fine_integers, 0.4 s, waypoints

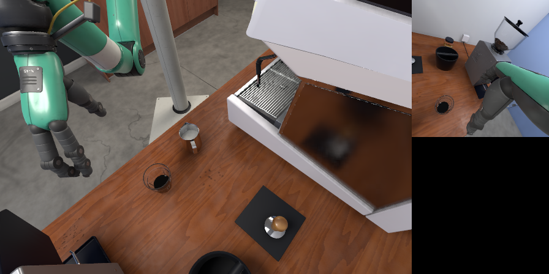R 744 26 304, 0 0 -100, 100 0 0, 119, tips 21 -14 152, 34 130 154, 9 130 155. Camera 960 291 630, -53 -6 -85, 0 100 -7
74409,2632,30384,22214,22214,2,11900,2130,-1364,15189,3393,13031,15350,881,13021,15453

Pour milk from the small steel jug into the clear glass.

74865,4025,28175,21707,23218,961,10003,2134,-159,15305,3387,11512,15466,882,11770,15452
